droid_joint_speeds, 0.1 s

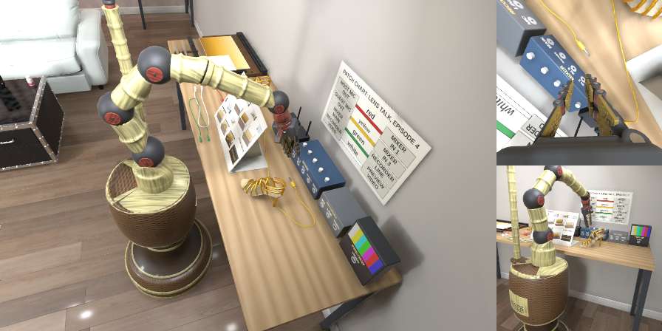R joints 0 -17 51 80 1 42 -64, 633 9 1018, 40 2 -91, -82 44 -36, 26. Torso joints 95. Base. Camera 300 -793 1854, 12 65 -75, 99 -9 8

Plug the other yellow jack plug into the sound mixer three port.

[0.24, 0.17, 0.05, -0.04, 0.01, -0.11, -1.22, 0.80, 0.000, 0.000, 0.000, 0.00]
